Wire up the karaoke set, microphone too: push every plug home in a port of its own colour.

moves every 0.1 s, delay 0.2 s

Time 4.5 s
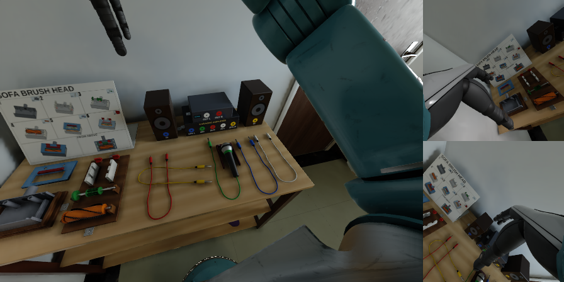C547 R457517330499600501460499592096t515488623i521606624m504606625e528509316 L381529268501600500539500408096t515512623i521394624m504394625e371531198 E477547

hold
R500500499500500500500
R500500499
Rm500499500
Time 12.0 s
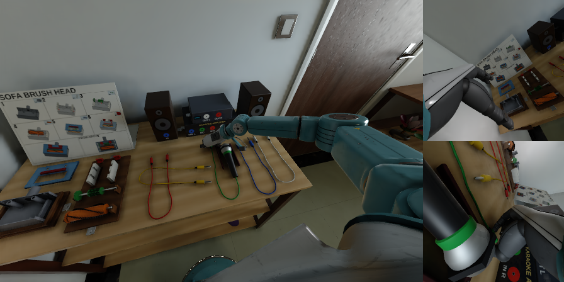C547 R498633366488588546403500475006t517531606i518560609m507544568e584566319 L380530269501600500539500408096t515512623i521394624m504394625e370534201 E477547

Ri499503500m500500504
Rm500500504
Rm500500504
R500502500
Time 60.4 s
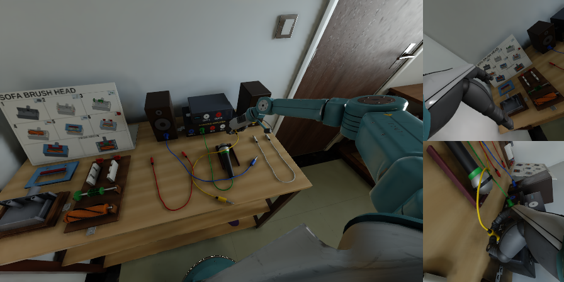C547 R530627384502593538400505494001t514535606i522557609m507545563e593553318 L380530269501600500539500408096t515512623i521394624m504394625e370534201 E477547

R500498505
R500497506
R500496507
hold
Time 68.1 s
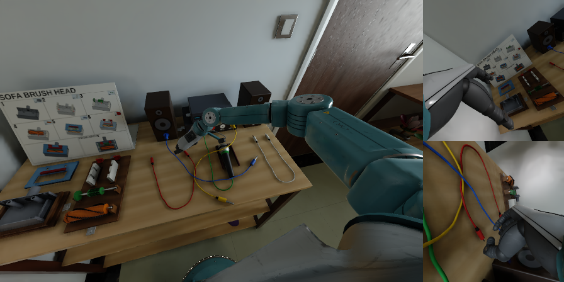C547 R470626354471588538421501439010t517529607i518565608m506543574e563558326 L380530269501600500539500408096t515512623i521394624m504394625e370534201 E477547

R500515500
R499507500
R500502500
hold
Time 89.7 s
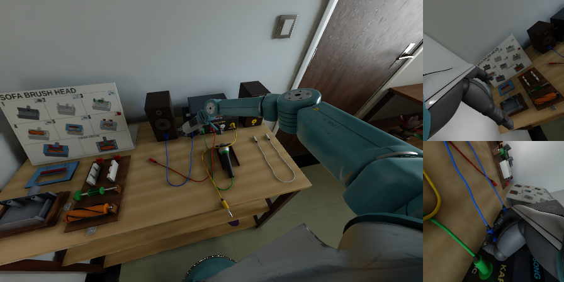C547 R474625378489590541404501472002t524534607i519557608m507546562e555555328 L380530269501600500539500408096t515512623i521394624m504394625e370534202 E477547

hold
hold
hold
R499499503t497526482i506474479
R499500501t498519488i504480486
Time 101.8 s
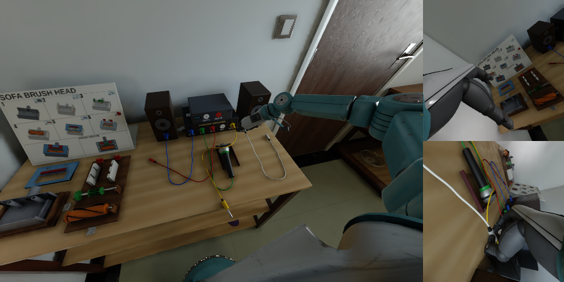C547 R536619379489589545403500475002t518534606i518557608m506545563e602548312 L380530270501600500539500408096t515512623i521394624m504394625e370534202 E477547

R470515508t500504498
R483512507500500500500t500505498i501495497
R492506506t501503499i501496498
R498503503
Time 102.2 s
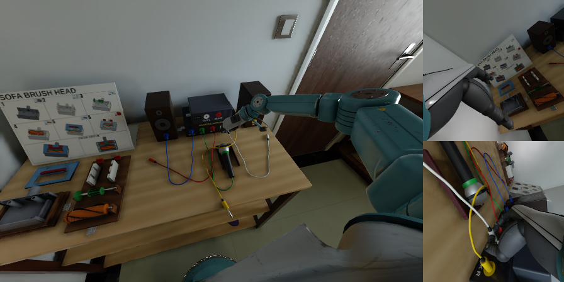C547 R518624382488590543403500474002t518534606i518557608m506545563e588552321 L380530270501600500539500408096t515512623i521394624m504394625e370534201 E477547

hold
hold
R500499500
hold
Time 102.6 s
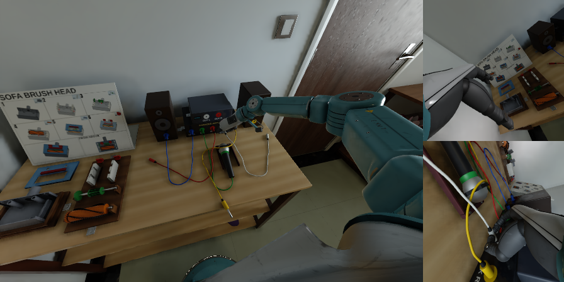C547 R516626383488590543403500474002t518534606i519557608m506545563e585553322 L380530270501600500539500408096t515512623i521394624m504394625e370534201 E477547

R500499503
R499498505
R499499504
R499499504
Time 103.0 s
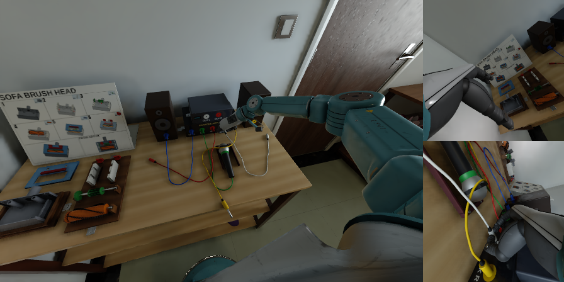C547 R516626384488590543403500474002t518534606i519557608m506545563e585553322 L380530270501600500539500408096t515512623i521394624m504394625e370534201 E477547

R499500504
R499500504
R499501504
R499501503
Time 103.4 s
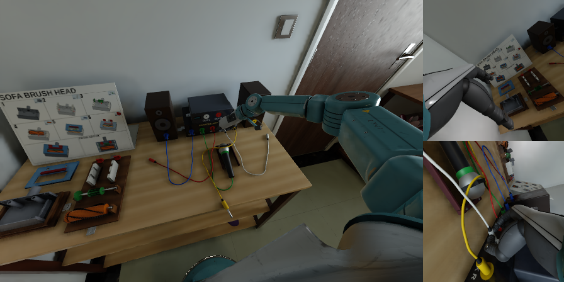C547 R515625386488590543403500474002t518534606i519557608m506545563e583554322 L380530270501600500539500408096t515512623i521394624m504394625e370534201 E477547

hold
R500500502
hold
Rt499504498
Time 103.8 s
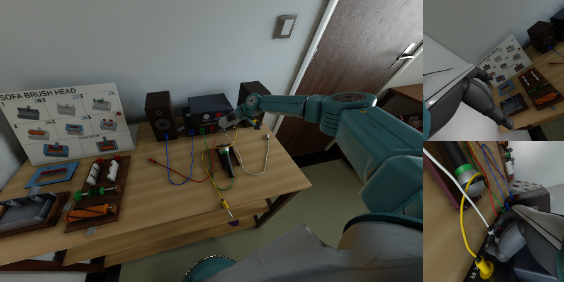C547 R515625387488590543403500474002t519534606i519557608m506545563e582554323 L380530270501600500539500408096t515512623i521394624m504394625e370534201 E477547

Rt499505498i500495497
Rt499507497i501493496
R499500503t500512494i502489493
R499500505t501516492i503486491
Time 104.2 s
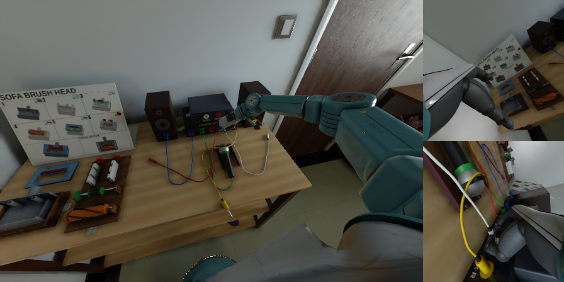C547 R515625387488590543403500474002t518534606i518557608m506545563e582554323 L380530270501600500539500408096t515512623i521394624m504394625e370534201 E477547

R498500506t501517491i503485490
R499500506i503484490
Ri503484490
R499500504500500500500t500517490
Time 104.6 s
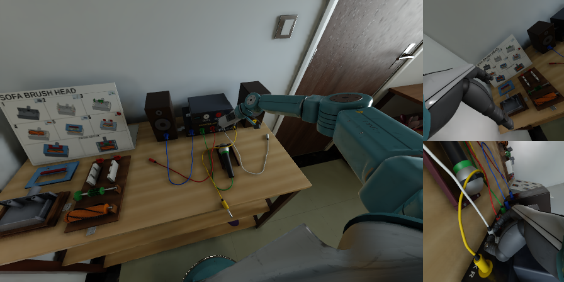C547 R515626388488590542403500474001t519534606i519557608m506545563e581555323 L380530270501600500539500408096t515512623i521394624m504394625e370534201 E477547

hold
hold
R501499498
R503499492
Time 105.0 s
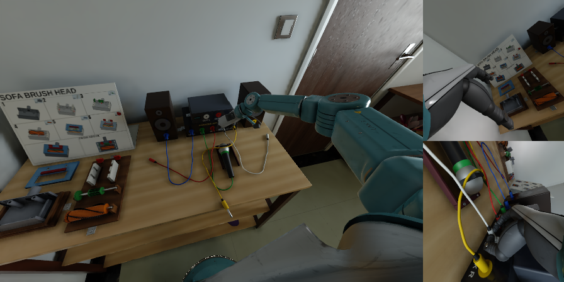C547 R515626388488590542404500474001t520534607i519557608m506545563e580555323 L380530270501600500539500408096t515512623i521394624m504394625e370534202 E477547

R504500487t500516491i503485491
R504500485
R502500491
R500501497t500512493i502489493m500501499
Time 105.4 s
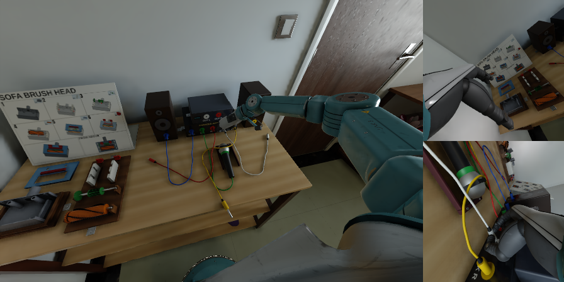C547 R516625385488590543403500474001t518534607i518557608m506545563e584554322 L380530270501600500539500408096t515512623i521394624m504394625e370534201 E477547

Rt500508495i502492495
Rm500500499
hold
R501500502503504500500t500508496
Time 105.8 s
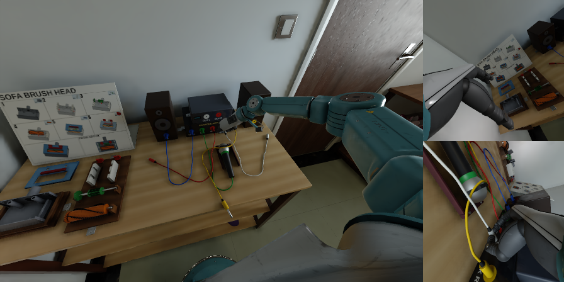C547 R516626383488590542403500474002t518534607i519557608m506546562e586554321 L380530270501600500539500408096t515512623i521394624m504394625e370534201 E477547

R501499503506508501500e507491499
R501498504507510502500
R500499503507509502500
R500500502505505501500
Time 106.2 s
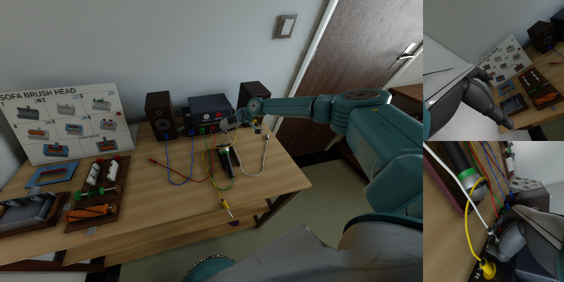C547 R516625384491587548402500481002t517534606i519557608m506545562e587552321 L380530269501600500539500408096t515512623i521394624m504394625e370534201 E477547

hold
hold
R499500503501503500500
R498501505501505500500
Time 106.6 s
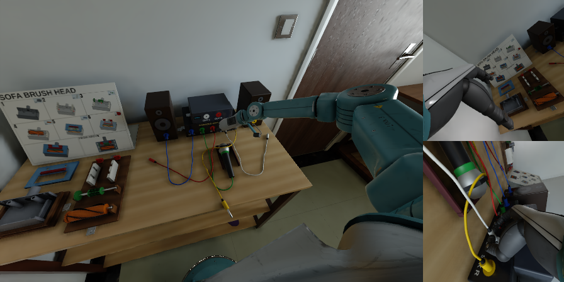C547 R517625385493584553401500488002t517534606i519557608m506545562e588549321 L380530269501600500539500408096t515512623i521394624m504394625e370534201 E477547

R498501505501503500500
R499500505
R499499505t502510495i501491494m500500501
R498499505t501511494i501489493
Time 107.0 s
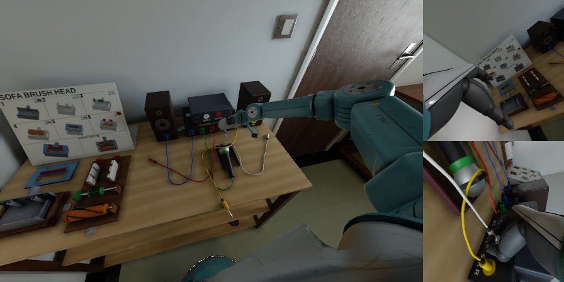C547 R516625387496584555400500492002t517534606i519557608m506545562e587548322 L380530269501600500539500408096t515512623i521394624m504394625e370534202 E477547

R497500505t502513494i502488493
R498500505t501514493i503487492
R498500504t501516492i503486491
R499500502i503485490
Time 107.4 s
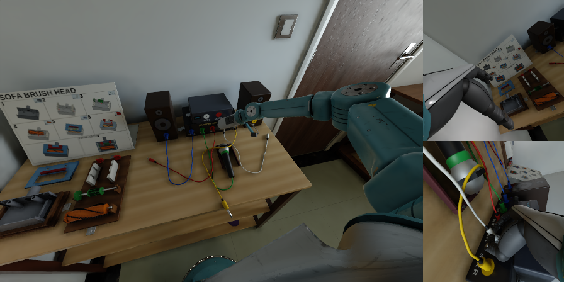C547 R515625388496584555400500492000t519535606i519556607m506545563e586549322 L380530269501600500539500408096t515512623i521394624m504394625e370534202 E477547

Rt500514492i503486491
Rt500515491i503485490
hold
hold
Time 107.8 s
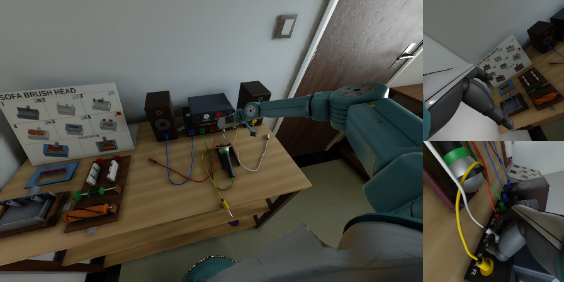C547 R515625389496583555400500492000t519536606i519556607m506545563e585549322 L380530269501600500539500408096t515512623i521394624m504394625e370534202 E477547

hold
hold
R501499498
R503496494
R509490488499499500500t500514493i503486491
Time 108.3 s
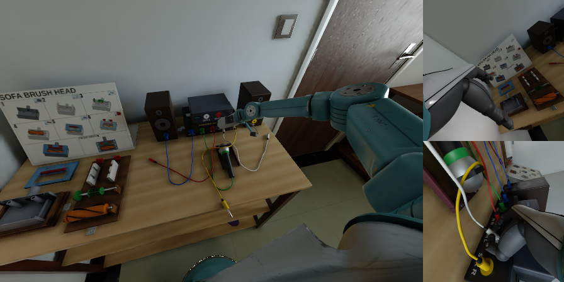C547 R515625389496583555400500492000t519536606i519556607m506545563e585549322 L380530269501600500539500408096t515512623i521394624m504394625e370534202 E477547

R517485483498498500500t500509496i502489494m500500499
R529483479497496500500t500506498i502492496
R539486477497494500500t500506497e539496476
R544498478496493499500t500508496i502490494
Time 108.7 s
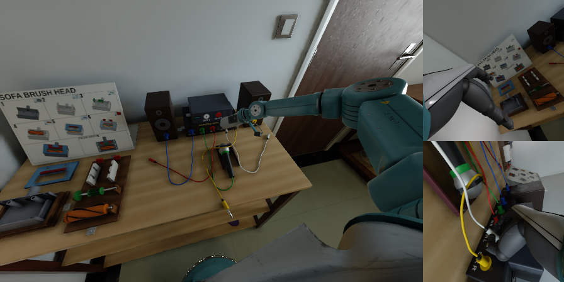C547 R519621384495584554400500491000t518536606i518556608m506545563e591545320 L380530269501600500539500408096t515512623i521394624m504394625e370534201 E477547

R544512480496493499500t500510495i501489493m500500501
R536524484497494500500t501512494i501487492
R525529489498496500500t501508496i502491494
R513527494498498499500t501506497i501492495
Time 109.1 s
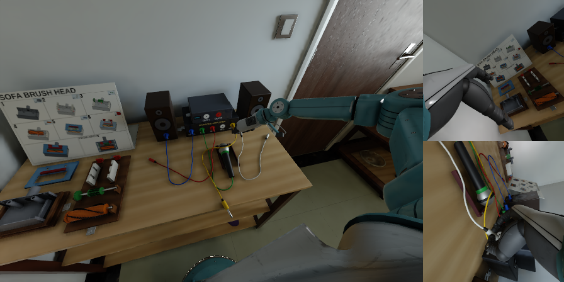C547 R536620375491587549402500482000t518535606i519556608m506545562e606546310 L380530269501600500539500408096t515512623i521394624m504394625e370534202 E477547

R505522498499499499500
R501515500
R500509500t501505498i501494497
Rt500502499i500498499
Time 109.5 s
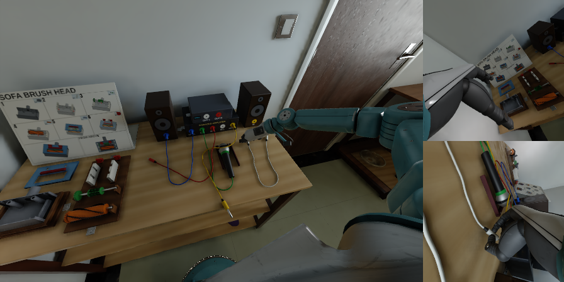C547 R543631371489588547403500478001t518535606i518556608m506545563e607551307 L380530269501600500539500408096t515512623i521394624m504394625e370534201 E477547

Rt499500500i500501500
R500501500t500499500i500501500
Rt500498500i500502500
R500500500t501497500i500502500
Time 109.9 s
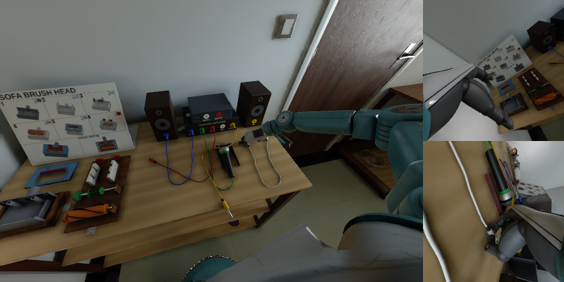C547 R544633371489588546403500477002t517534606i518557609m506545563e607553308 L380530269501600500539500408096t515512623i521394624m504394625e370534202 E477547

Rt500494500i499507499m500499502
Rm500499505
Rt500499500m500498507
Ri500501500m500499507
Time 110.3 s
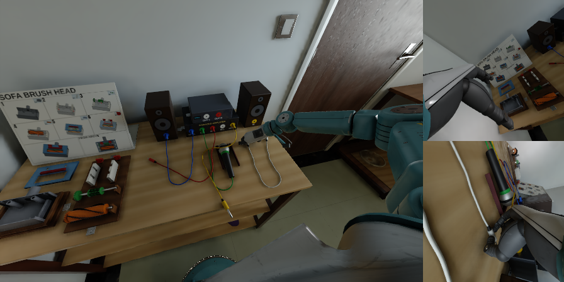C547 R544634371489588547403500477007t518531606i518561608m506545563e607553308 L380530269501600500539500408096t515512623i521394624m504394625e370534202 E477547

Rm500500506
hold
Rm500500503
hold
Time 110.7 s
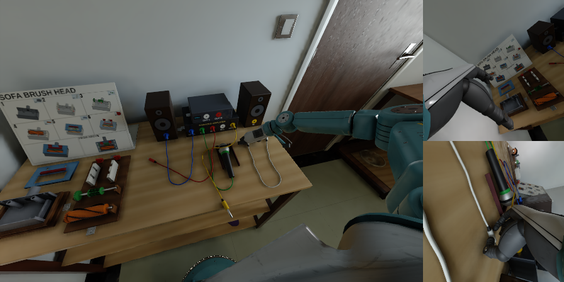C547 R544633371489588547403500477010t518529607i518565608m506543572e607553308 L380530269501600500539500408096t515512623i521394624m504394625e370534202 E477547

hold
R500499500
R500498500
hold
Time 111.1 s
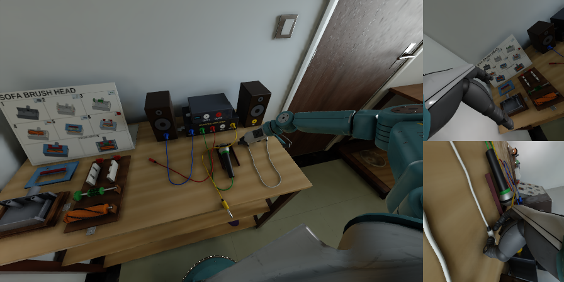C547 R544633371489588547403500478009t518530606i518565608m506543574e607553308 L380530269501600500539500408096t515512623i521394624m504394625e370534202 E477547

R500499500
R500497500
R500493500
R500486500
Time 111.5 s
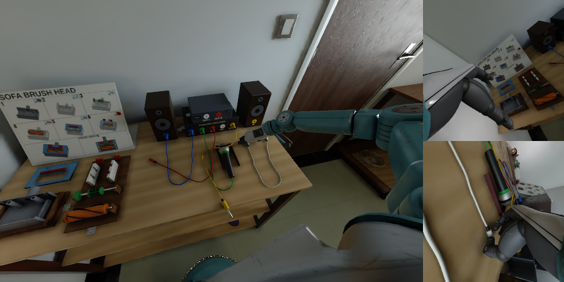C547 R544633371489588547403500478009t518530606i518565608m506543574e607552308 L380530269501600500539500408096t515512623i521394624m504394625e370534201 E477547

R500480500e504488498
R500478500e505487497
R500478500e506490495
R500484500e504494497
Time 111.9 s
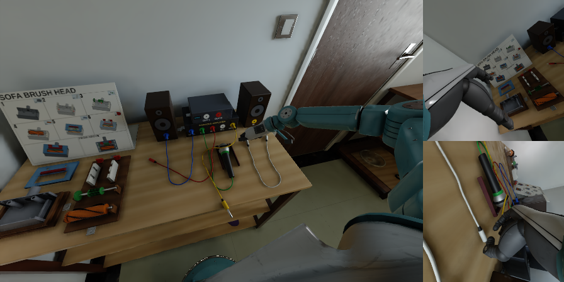C547 R544626371489588547403500478009t518530606i518565608m506543574e608550307 L380530270501600500539500408096t515512623i521394624m504394625e370534201 E477547

R500489500e503495497
R500496500e501498499
hold
R500500500
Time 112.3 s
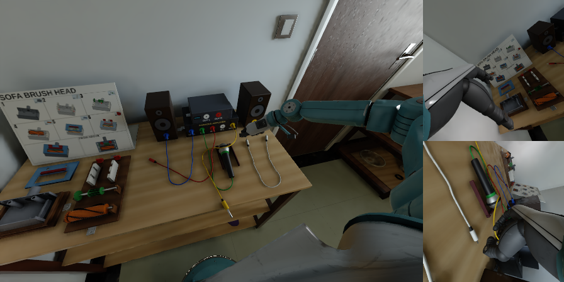C547 R543620371489588547403500478009t518530606i518565608m506543574e610547306 L380530270501600500539500408096t515512623i521394624m504394625e370534201 E477547

hold
hold
R500501501500503500500
R501501501500506500500
R501501501500508500500
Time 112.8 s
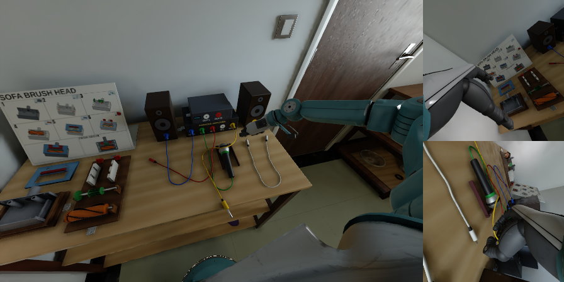C547 R544620371489588547402500478009t518530606i518565608m506543574e610546306 L380530270501600500539500408096t515512623i521394624m504394625e370534201 E477547

R502501501500510500500
R502501501500510500500
R501501500500507500500
R501500501501504501500
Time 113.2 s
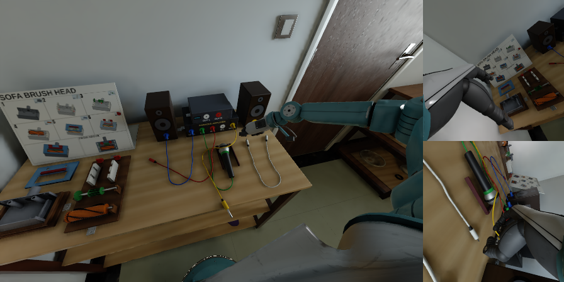C547 R544621372496588547400500491009t518530606i518565608m506543574e611546305 L380530270501600500539500408096t515512623i521394624m504394625e370534201 E477547

hold
R500500500500500500500
hold
hold
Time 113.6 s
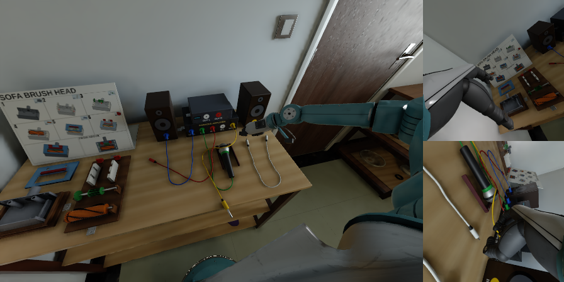C547 R545621372497588548400499496009t518530606i518565608m506543574e611545304 L380530270501600500539500408096t515512623i521394624m504394625e370534201 E477547

Rt500502500i500497500
Rt500505500i501495500
Ri501495500
Ri501495500
Ri500495500
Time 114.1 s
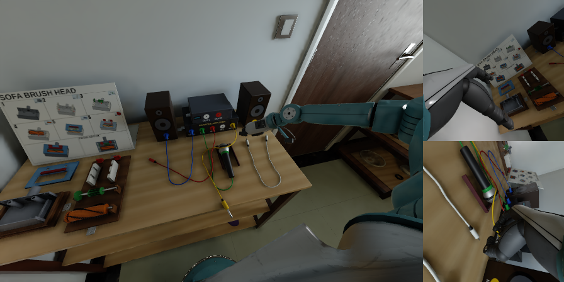C547 R545621372498588548400500496006t518531607i518562608m506543574e611545305 L380530270501600500539500408096t515512623i521394624m504394625e370534201 E477547

Rt500501500i500495500
Rt500502500i500495500
Rt500503500i501495500
Rt500503500
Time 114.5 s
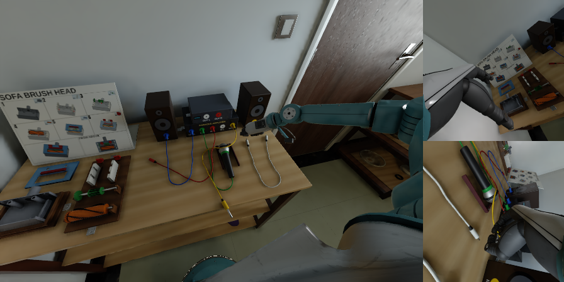C547 R545621372498588548400500496000t518535607i519556608m506543574e611545305 L380530270501600500539500408096t515512623i521394624m504394625e370534201 E477547

Rt500503500
R500501500t500504500
R500506499500499500500t500504500
R500511498500498500500t500500499i500499499
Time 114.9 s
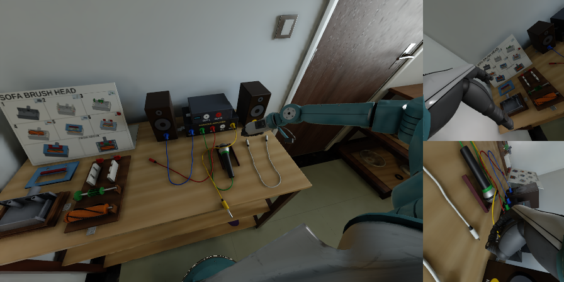C547 R545621372498588548400500496000t518538607i519552608m507543574e611545305 L380530270501600500539500408096t515512623i521394624m504394625e370534201 E477547

R500517498500497499500t500502498i500497498m500500498
R500520499500497499500m500500497
R500516500m500500497
R500511499m500500498
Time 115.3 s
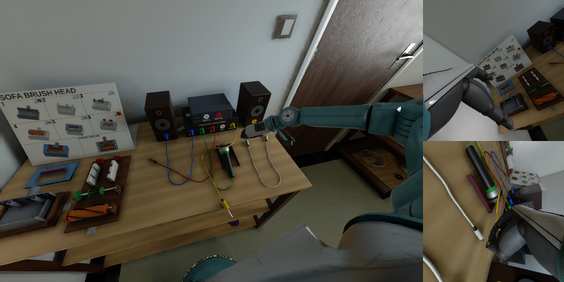C547 R545625372497588548400500493000t518539606i519552608m507543574e610547305 L380530270501600500539500408096t515512623i521394624m504394625e370534201 E477547

Rt500499500i500501500
R500501500t500495501i499507500m500500502
Rt500492500i498511500
Rt500493500i499510500
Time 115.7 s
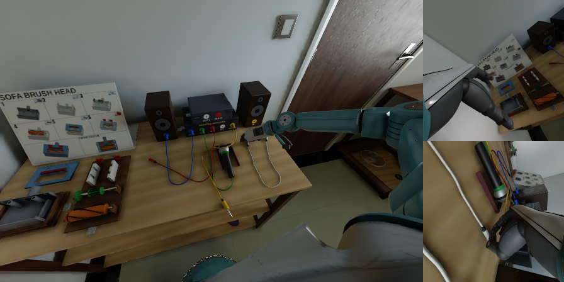C547 R545630371496588548400500492000t517539606i519551608m507543571e609549306 L380530270501600500539500408096t515512623i521394624m504394625e370534201 E477547

Rm500500502
hold
hold
R500501500
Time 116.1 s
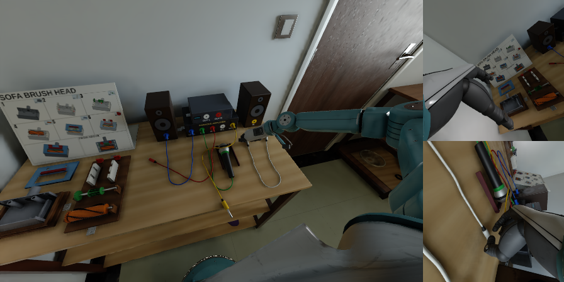C547 R545630371496588548400500492006t517532606i518562608m507543573e609549306 L380530270501600500539500408096t515512623i521394624m504394625e370534201 E477547

R500506500
R500510500
R500510500
R500507500
R500504500
